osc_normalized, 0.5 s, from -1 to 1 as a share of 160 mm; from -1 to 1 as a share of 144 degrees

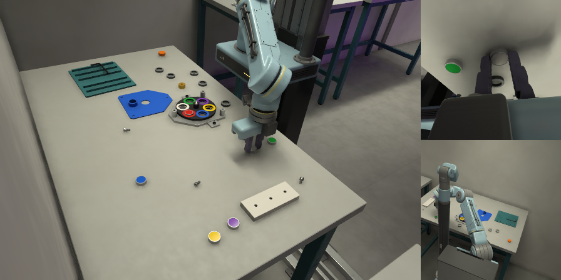R 453 527 18, 0 0 -100, 100 0 0, 23. Base. Camera 923 1000 543, -44 -65 -62, -85 52 6

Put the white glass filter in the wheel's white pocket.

[0.074, -0.222, 0.348, 0.000, 0.000, 0.000, 0.61, 0.000, 0.000, 0.000]
